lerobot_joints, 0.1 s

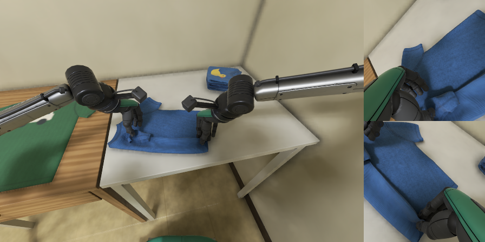R joints 127 43 -122 121 78 -52 72, 454 -66 23, -29 8 -95, 94 22 -27, 0, tips 15 38 125, 22 50 126, 5 47 126, -12 47 122, -27 49 110. L joints 72 58 -60 123 58 -82 53, 488 159 41, -18 -3 -98, -98 12 18, 34, tips 15 -22 124, 21 -71 125, 4 -72 126, -12 -72 122, -28 -74 109. Torso joints 166. Base. Head 0 34. Camera 186 0 406, 68 0 -74, 0 -100 0
{"right_j1.pos": 126.5, "right_j2.pos": 42.9, "right_j3.pos": -122.0, "right_j4.pos": 121.2, "right_j5.pos": 78.4, "right_j6.pos": -52.4, "right_j7.pos": 72.1, "right_grip.pos": 0, "right_thumb_x.pos": 15.5, "right_thumb_y.pos": 37.9, "right_thumb_z.pos": 125.1, "right_index_x.pos": 21.8, "right_index_y.pos": 49.9, "right_index_z.pos": 125.6, "right_middle_x.pos": 4.5, "right_middle_y.pos": 47.1, "right_middle_z.pos": 125.5, "right_ring_x.pos": -12.4, "right_ring_y.pos": 47.3, "right_ring_z.pos": 122.0, "right_little_x.pos": -27.1, "right_little_y.pos": 49.3, "right_little_z.pos": 109.5, "left_j1.pos": 71.8, "left_j2.pos": 58.2, "left_j3.pos": -60.2, "left_j4.pos": 122.8, "left_j5.pos": 58.3, "left_j6.pos": -82.0, "left_j7.pos": 53.3, "left_grip.pos": 36, "left_thumb_x.pos": 14.8, "left_thumb_y.pos": -22.2, "left_thumb_z.pos": 124.2, "left_index_x.pos": 21.1, "left_index_y.pos": -71.4, "left_index_z.pos": 125.2, "left_middle_x.pos": 3.9, "left_middle_y.pos": -71.6, "left_middle_z.pos": 125.6, "left_ring_x.pos": -12.4, "left_ring_y.pos": -72.2, "left_ring_z.pos": 121.5, "left_little_x.pos": -27.7, "left_little_y.pos": -74.4, "left_little_z.pos": 109.0, "t1.pos": 166.2, "forward.pos": 0.0, "left.pos": 0.0, "turn_left.pos": 0.0, "pan.pos": 0.0, "tilt.pos": 34.5}

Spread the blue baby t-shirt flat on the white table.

{"right_j1.pos": 126.5, "right_j2.pos": 42.9, "right_j3.pos": -122.0, "right_j4.pos": 121.1, "right_j5.pos": 78.4, "right_j6.pos": -52.4, "right_j7.pos": 72.1, "right_grip.pos": 0, "right_thumb_x.pos": 17.8, "right_thumb_y.pos": 60.0, "right_thumb_z.pos": 116.4, "right_index_x.pos": 19.9, "right_index_y.pos": 37.5, "right_index_z.pos": 120.5, "right_middle_x.pos": 4.9, "right_middle_y.pos": 41.5, "right_middle_z.pos": 122.9, "right_ring_x.pos": -12.4, "right_ring_y.pos": 47.7, "right_ring_z.pos": 122.0, "right_little_x.pos": -27.1, "right_little_y.pos": 49.7, "right_little_z.pos": 109.5, "left_j1.pos": 73.2, "left_j2.pos": 56.9, "left_j3.pos": -59.6, "left_j4.pos": 120.8, "left_j5.pos": 59.3, "left_j6.pos": -83.1, "left_j7.pos": 52.1, "left_grip.pos": 35, "left_thumb_x.pos": 15.0, "left_thumb_y.pos": -22.0, "left_thumb_z.pos": 124.2, "left_index_x.pos": 21.1, "left_index_y.pos": -71.5, "left_index_z.pos": 125.2, "left_middle_x.pos": 3.9, "left_middle_y.pos": -71.4, "left_middle_z.pos": 125.5, "left_ring_x.pos": -12.4, "left_ring_y.pos": -71.9, "left_ring_z.pos": 121.5, "left_little_x.pos": -27.7, "left_little_y.pos": -74.6, "left_little_z.pos": 109.0, "t1.pos": 166.2, "forward.pos": 0.0, "left.pos": 0.0, "turn_left.pos": 0.0, "pan.pos": -0.1, "tilt.pos": 34.5}
